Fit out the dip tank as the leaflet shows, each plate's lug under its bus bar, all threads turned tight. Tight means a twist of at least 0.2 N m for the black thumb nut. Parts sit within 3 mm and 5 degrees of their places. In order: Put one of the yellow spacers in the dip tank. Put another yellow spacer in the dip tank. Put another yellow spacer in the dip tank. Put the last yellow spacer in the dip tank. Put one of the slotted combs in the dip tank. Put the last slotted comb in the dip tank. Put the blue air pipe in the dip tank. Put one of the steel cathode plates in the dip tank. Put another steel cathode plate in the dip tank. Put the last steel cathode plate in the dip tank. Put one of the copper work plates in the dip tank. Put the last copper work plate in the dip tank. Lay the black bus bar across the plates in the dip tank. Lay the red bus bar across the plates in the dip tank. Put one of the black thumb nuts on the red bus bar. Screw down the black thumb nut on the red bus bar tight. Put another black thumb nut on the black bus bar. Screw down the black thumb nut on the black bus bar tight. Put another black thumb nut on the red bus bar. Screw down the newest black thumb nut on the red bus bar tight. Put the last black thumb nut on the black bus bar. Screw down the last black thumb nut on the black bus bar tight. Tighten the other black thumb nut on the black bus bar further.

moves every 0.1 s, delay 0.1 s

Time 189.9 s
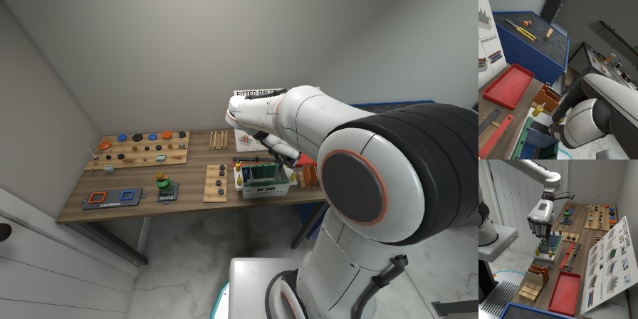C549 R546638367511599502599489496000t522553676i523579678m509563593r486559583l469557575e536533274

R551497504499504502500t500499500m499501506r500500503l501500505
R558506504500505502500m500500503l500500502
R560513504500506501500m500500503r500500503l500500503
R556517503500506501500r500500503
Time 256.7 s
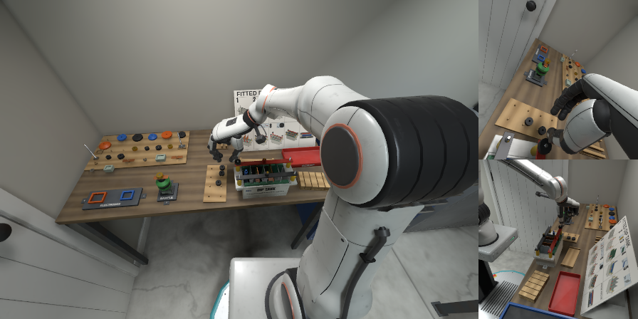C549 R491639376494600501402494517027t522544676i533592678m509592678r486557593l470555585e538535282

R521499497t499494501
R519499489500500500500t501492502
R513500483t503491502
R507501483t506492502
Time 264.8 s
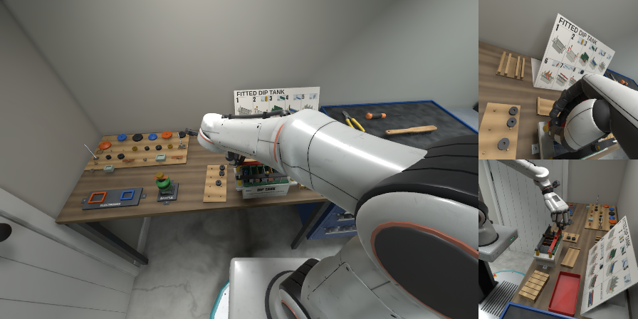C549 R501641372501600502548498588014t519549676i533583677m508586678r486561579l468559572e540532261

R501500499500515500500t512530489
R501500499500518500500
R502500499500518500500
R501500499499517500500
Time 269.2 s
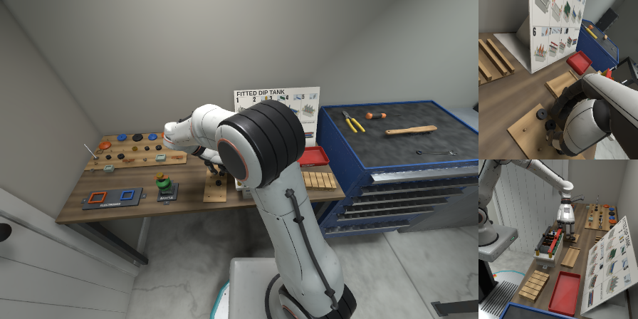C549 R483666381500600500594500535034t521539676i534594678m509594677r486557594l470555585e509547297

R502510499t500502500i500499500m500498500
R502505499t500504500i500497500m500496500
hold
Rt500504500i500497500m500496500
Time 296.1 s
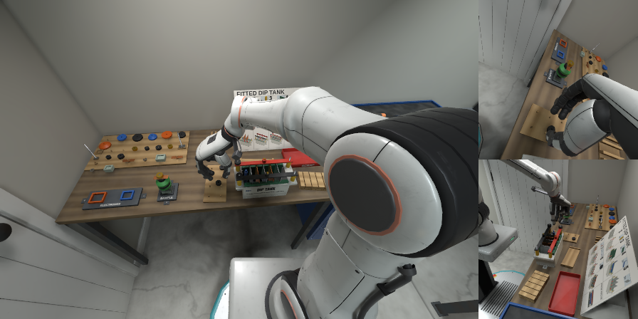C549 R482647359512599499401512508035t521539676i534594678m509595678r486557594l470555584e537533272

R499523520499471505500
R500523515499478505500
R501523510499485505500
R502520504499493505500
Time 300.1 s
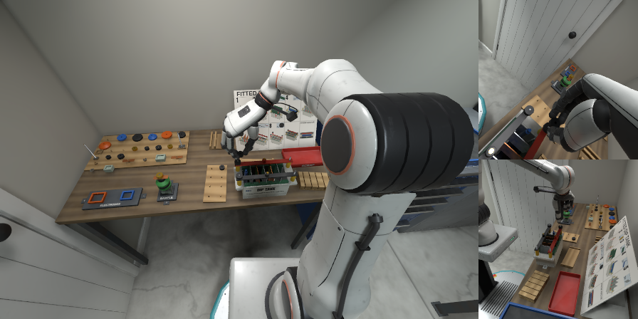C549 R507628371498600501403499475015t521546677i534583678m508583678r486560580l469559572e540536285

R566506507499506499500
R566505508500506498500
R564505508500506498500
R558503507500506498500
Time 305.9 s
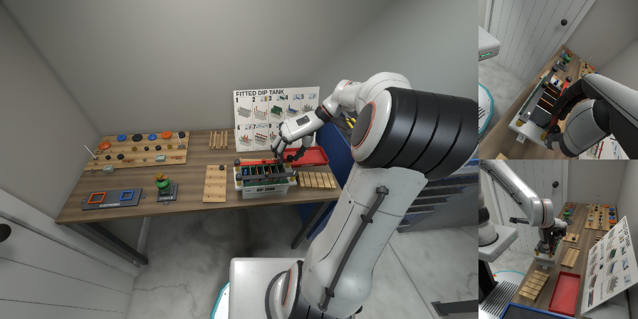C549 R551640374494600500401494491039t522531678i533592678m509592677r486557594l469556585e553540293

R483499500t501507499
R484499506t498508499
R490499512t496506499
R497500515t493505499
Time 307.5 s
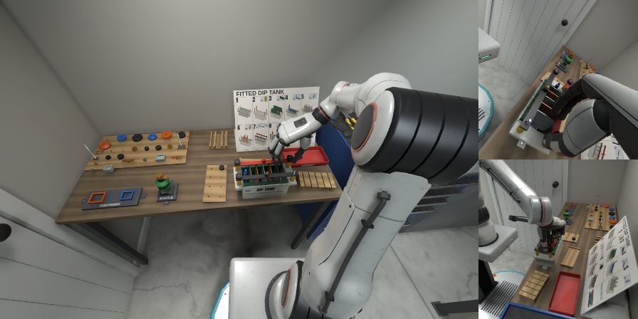C549 R548640372494600499401494491040t526531678i533592678m509592677r486557594l469556585e552539291

R490499512t497510498
R497499515t494507499
R505500515t493502500
R512500512t494499501
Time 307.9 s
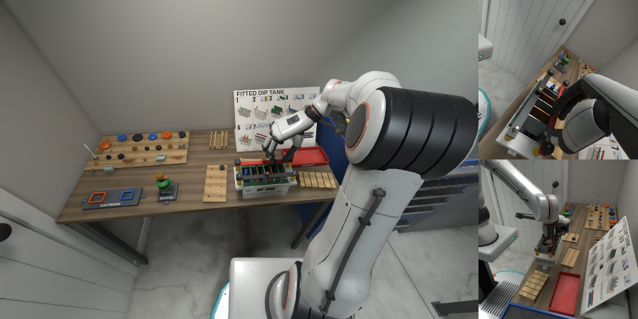C549 R544639376494600499401494492025t527545675i533592678m509592677r486557594l469556585e552540294

R517500505t495496501
R519500498t497492502
R517501491t499488502
R513501486t503485503
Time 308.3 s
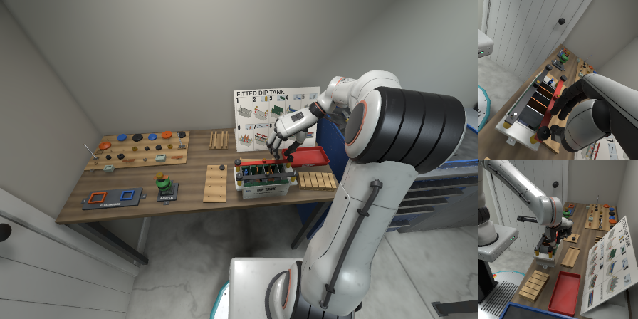C549 R548639380493600499401493491019t518552674i533592678m509592677r486557594l469556585e554542297

R506501481t508484504
R498502479t513490503
R489501484t515500501
R483500491t510506500
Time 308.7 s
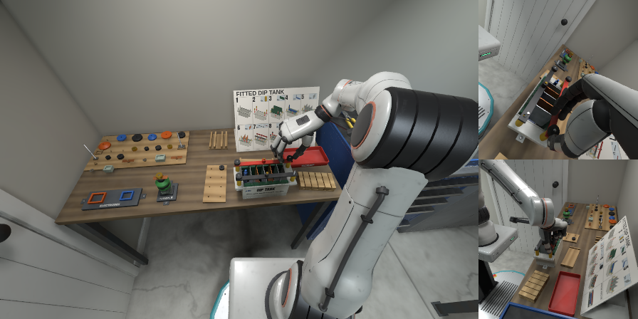C549 R552639375494600500401494491039t514532677i533592678m509592677r486557594l469556585e553540293

R482499499t506509499
R484499505t501511499
R490499512t497510498
R496499515t495508498
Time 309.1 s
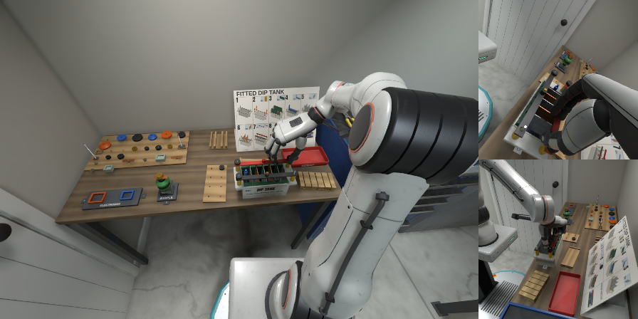C549 R545640373494600499401494492035t530536678i533592678m509592677r486557594l469556585e551539292

R504500515t492503499
R511500512t491499500
R517500505t493496501
R519500499t494491502
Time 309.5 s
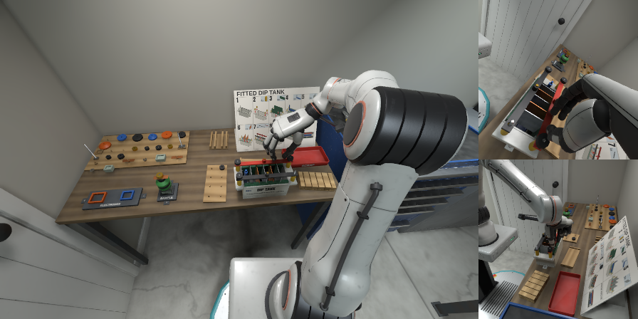C549 R545639379494600499401494492021t525550674i533592678m509592677r486557594l469556585e553541297

R518500491t498488503
R514501486t502486503
R509501488t507485504
Rt511488503
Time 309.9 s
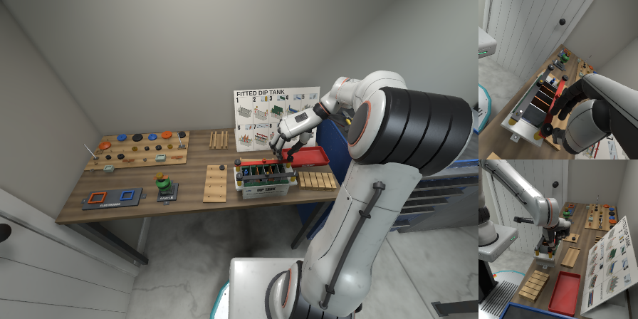C549 R551639378493600500401493491025t510545675i533592678m509592677r486557594l469556585e554541295

Rt513495502
Rt509500500
Rt505503500
Rt502505500
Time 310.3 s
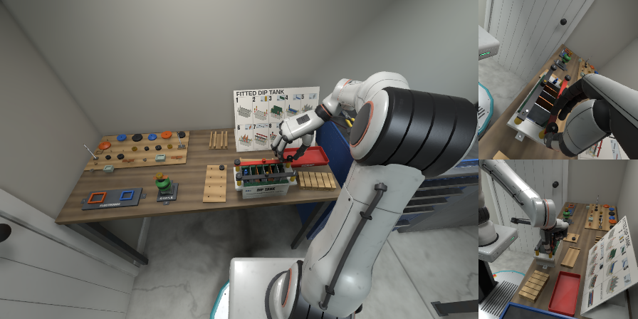C549 R552640376494600499401494491038t524533678i533592678m509592677r486557594l469556585e554541295

Rt501506499
R499499498t500507499
Rt499508498
Rt499509498
Rt499510498
R498499499t499511498
R498499499t499511498
R500499499t498512498
R498498495t498513497
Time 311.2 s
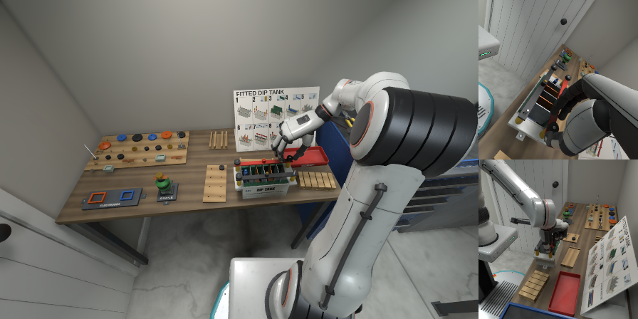C549 R552640376494600499401494491035t523536677i533592678m509592677r486557594l469556585e554541295

R494498488t498513497
R488498485
R482498487t500514497
R478498495t499514497
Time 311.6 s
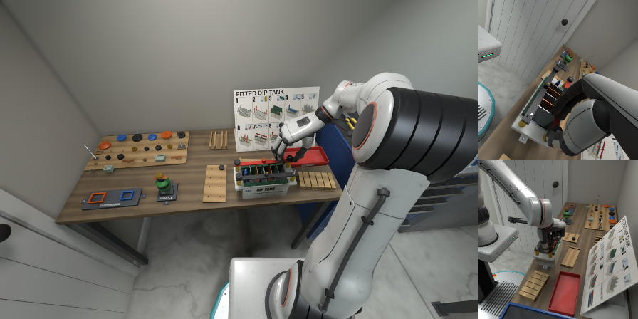C549 R551640372494600499401494492033t522537677i533592678m509592677r486557594l469556585e553539292

R479499504t498508498
R485500511t499497501
R493500515t500492502
R501499516t500491502
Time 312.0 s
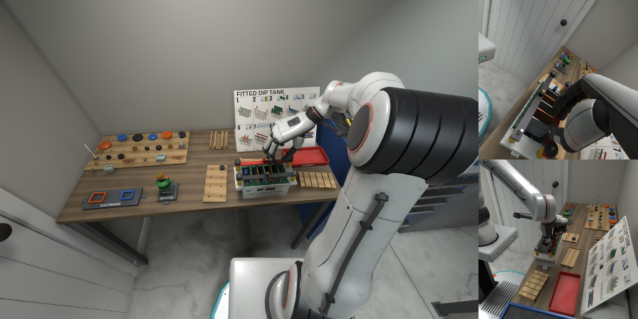C549 R543640374494600499401494491021t521550675i533592678m509592677r486557594l469556585e551539292

R509500515
R516500510
R520499502501500500500
R520500494t501495501
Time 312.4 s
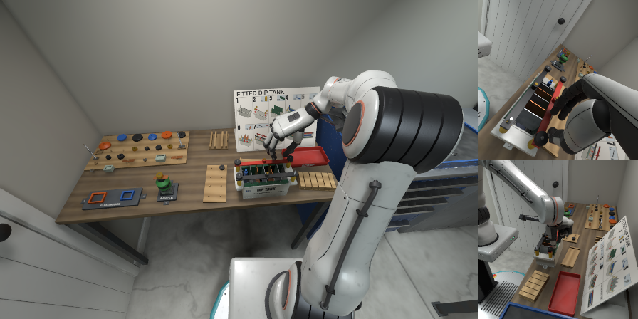C549 R546639380494600499401494491026t520545676i533592678m509592677r486557594l469556585e553542297

R517500486t503493502
R510500480t507492502
R501501477t510496502
R491501481t510501500
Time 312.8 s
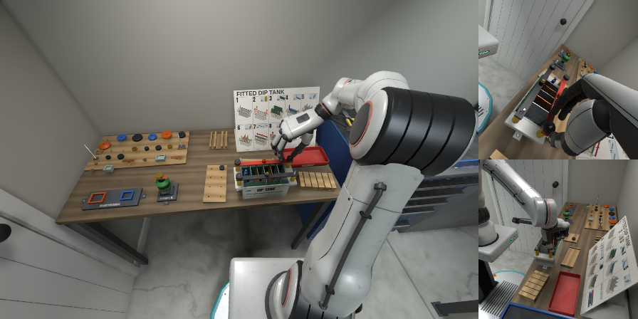C549 R552639376494600500401494491034t515536677i533592678m509592677r486557594l469556585e554541295

R483499486t506505500
R480499495t503505499
R480499503t500505499
R485500511t497503499
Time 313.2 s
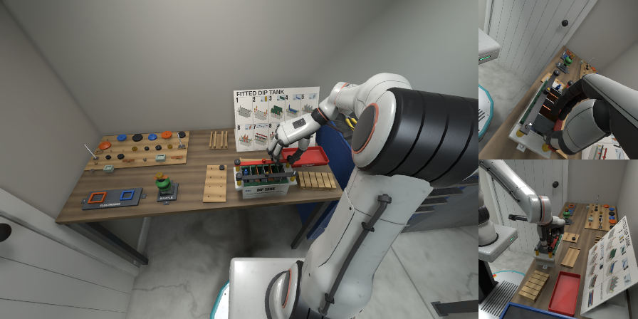C549 R547639371494600500401494491032t526538678i533592678m509592677r486557594l469556585e552538290

R492500516t496501500
R501499517t496500500
R510499515
R517499510
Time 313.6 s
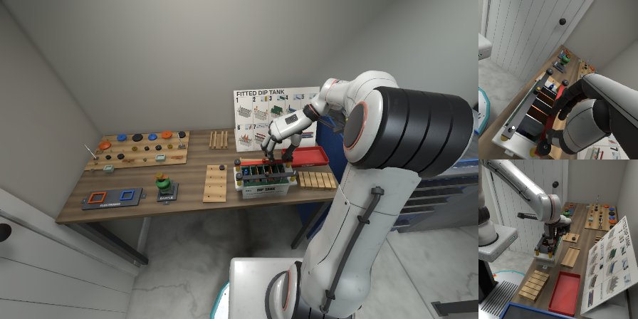C549 R543640377494600499401494491029t523542677i533592678m509592677r486557594l469556585e551540295

R521500503
R520500494t501495501
R517500486t502493502
R512500484t505491502
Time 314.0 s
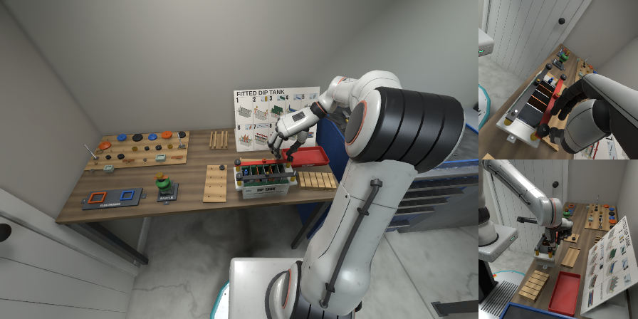C549 R550639380493600500401493491024t517547675i533592678m509592677r486557594l469556585e554542297

Rt510490503
Rt513492502
R500502497t510498501
Rt505501500
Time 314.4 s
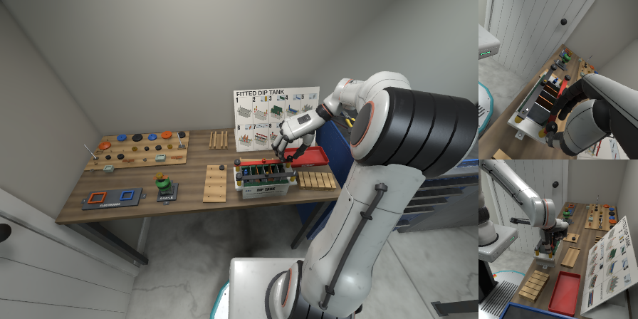C549 R553639376494600500401494491035t522536678i533592678m509592677r486557594l469556585e555541295

Rt502502500
Rt497504499
R503501499500500497500t496505499
R506502500501500495500t495505499
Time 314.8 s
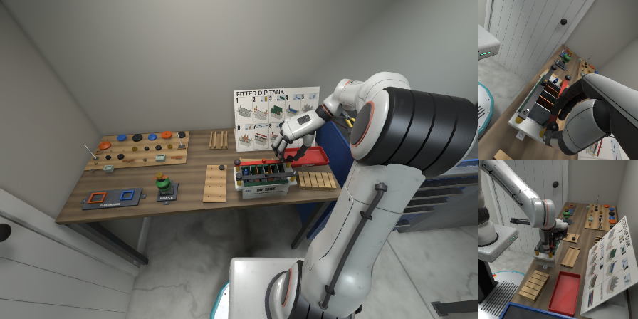C549 R553640376494600499401494491034t526536678i533592678m509592677r486557594l469556585e555541295

R505501500t497504499
Rt499501500
hold
hold
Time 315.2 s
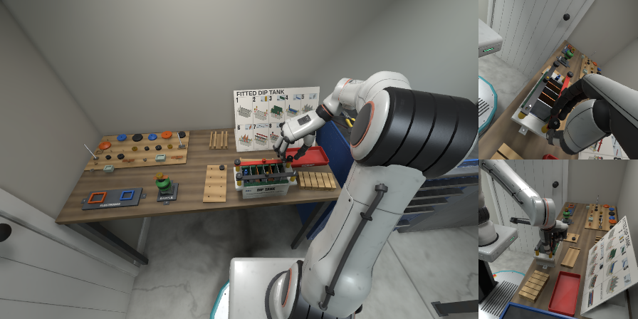C549 R555640376498600500400498491029t521541677i533592678m509592677r486557594l469556585e554541295

hold
R501500499t500504500i500497500m500498501
Rt500506500i500494500m500496501
Rt500506500m500495500
Rt500506500i500494500m500494500
Rt500500499i500494500m500494500
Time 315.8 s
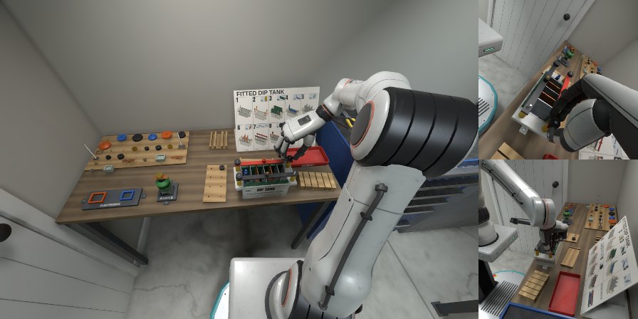C549 R555641376498600500400498491021t521545677i533587678m509589678r486557594l469556585e554541295

Rt500503499i500498499m500499499
Rt501514496i499494498m499495497r500500498l501500498
Rt503527492i498490496m499490495r500500496l501501496
R500499499500501500500t504534487i497485494m499486493r500500496
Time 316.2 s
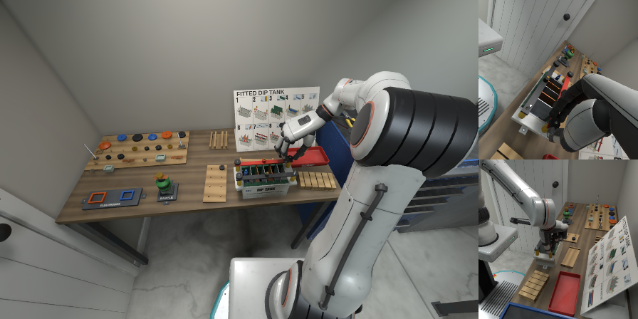C549 R555641376498600500400498491018t521546677i534585678m509586678r486557594l470556584e554541295

R499499499500509500500r500500496l501501496
R499498499500517500500t504532488i497484494m499485494r500500496l501501497
R499498498500520500500r500500496l501501497
R499498499500521500500t506532488r500501496l500501497
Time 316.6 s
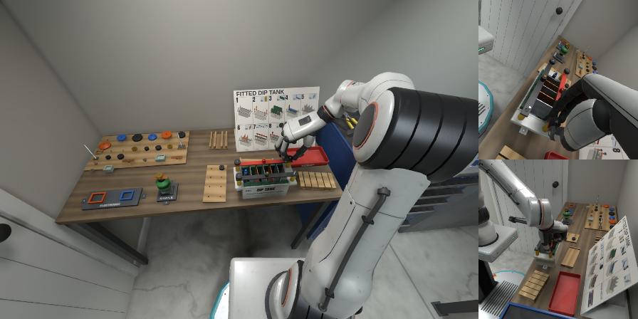C549 R555641376498600500400498504015t519549676i534584678m509585677r486557588l470557579e554540292

R499498500501521500500r500501496l500501497
R500498500501521500500
R500498500501521500500t508532488m500485493r500501496l500501497
R500498500501520499500
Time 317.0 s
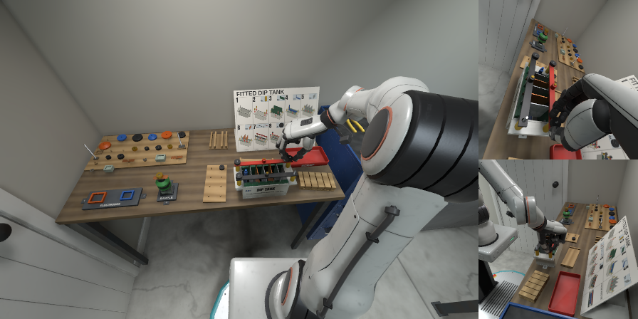C549 R555641376498600500406499534014t518549676i534583677m508586678r486558584l470558576e551536284

R500498500501520499500
R500498500501521500500t510532488r499502498l500501498
R500498500501521500500
R500498500501521499500
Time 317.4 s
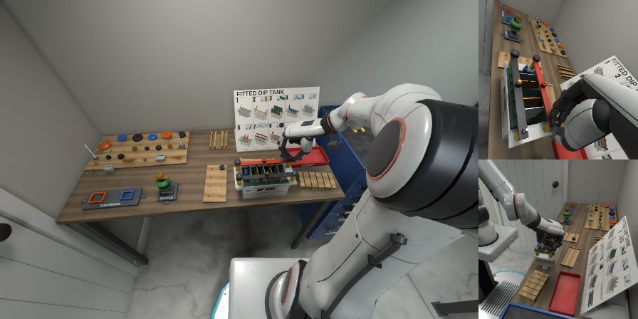C549 R555641376498600500421499561014t517549676i534583677m509586678r486559581l469559573e548534275

R500498500501521499500
R500498500501521499500t512532488m499484493r500501499
R501498500501521499500
R501498500501520500500
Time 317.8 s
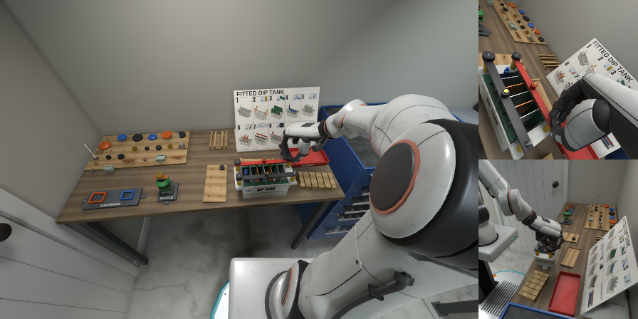C549 R555641376499600501443499582014t516549676i534583677m509586678r486560579l469560572e544532266

R501498499500520500500t514532488
R500498499500520499500
R500498499501513499500t516532488m498483492
hold
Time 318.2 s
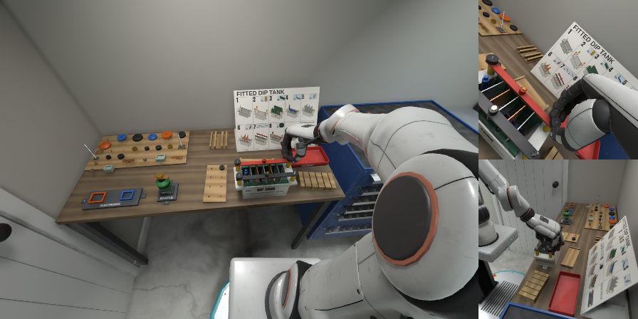C549 R555641376499600501470499595014t515549676i534583677m509586678r486561579l469560572e540532258

hold
R500498500499509499500t518532488i496485495
R500498499499518499500
R500498499500520500500
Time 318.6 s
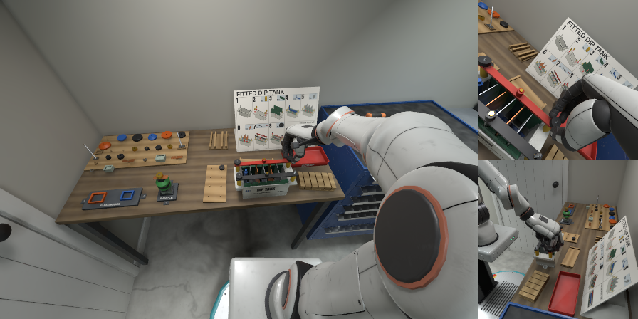C549 R555641376500600501478499598013t515550676i534583677m508585677r486561579l469560572e540532256

R500499499501518500500
R500499499500517499500t518532487i496484493
R500499500500517499500
R500499500500516500500
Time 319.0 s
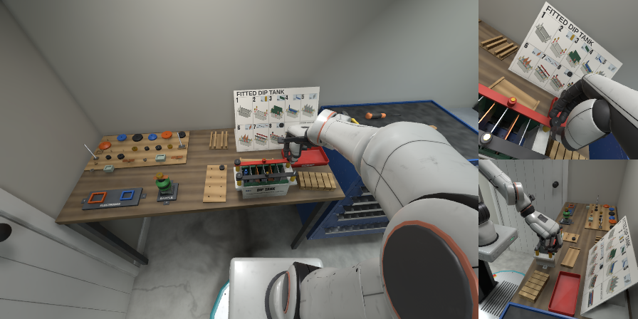C549 R555641376500600502501498600013t516550676i534583678m508585677r486561579l469560572e539532251

R501498499500513500500t519533487
Rt508530488i497486495
R503498498500503499500t490520492i498489496m501485494
Rt488506498i498488496m501486494
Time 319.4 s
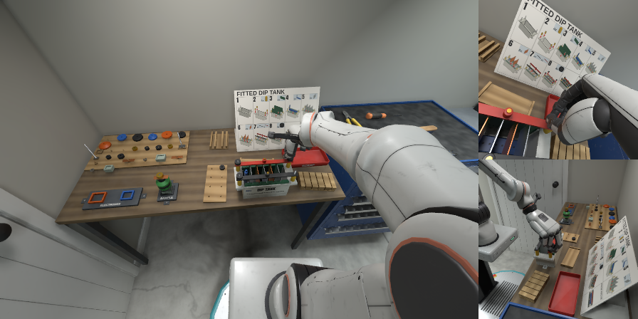C549 R555640376500600502521498598000t537572668i533580676m507584677r486561579l469560572e540532249

Rt488507498
Ri498486495
Rt493504499i499487495m499487494r500500501l501499501
Rt491490504i500496498m499496497r500499502l502497503
R502500496t488473507i500506499m500506499r500498507l501498506
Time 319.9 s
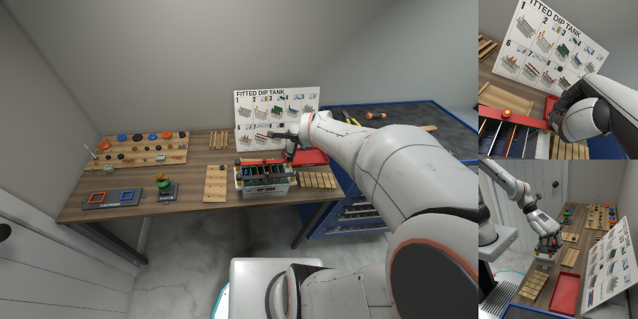C549 R555640376501600502522498597000t538572668i533583678m509584678r486561579l469560572e540532249

Rt487470508i500510500m500510500r500497512l501497511
Rt486467508m501511501
Rt485472506i501506501m500506501
Rt490486501r500500503l500500502
